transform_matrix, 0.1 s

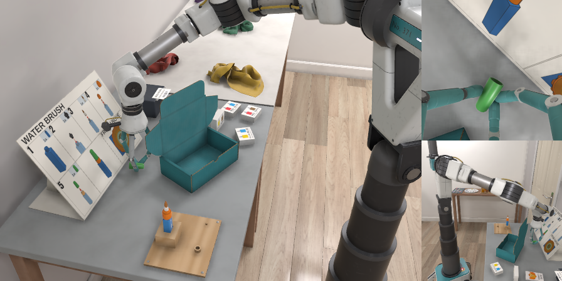R 573 -425 27, 3 -1 -100, -30 -95 0, 13, tips 0 -19 199, 5 8 197, -6 8 196. Base. Camera 601 629 893, -20 -78 -60, -97 25 0
matrix: 0.953 -0.302 0.032 0.573 -0.302 -0.953 -0.009 -0.425 0.033 -0.001 -0.999 0.027; gripper: 0.013; thumb: 0.000 -0.019 0.199; index: 0.005 0.008 0.197; middle: -0.006 0.008 0.196
base: 0.000 0.000 0.000

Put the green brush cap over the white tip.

matrix: 0.950 -0.311 0.031 0.574 -0.311 -0.951 -0.009 -0.424 0.032 -0.001 -0.999 0.028; gripper: 0.000; thumb: 0.000 -0.006 0.195; index: 0.004 -0.002 0.195; middle: -0.004 0.000 0.194
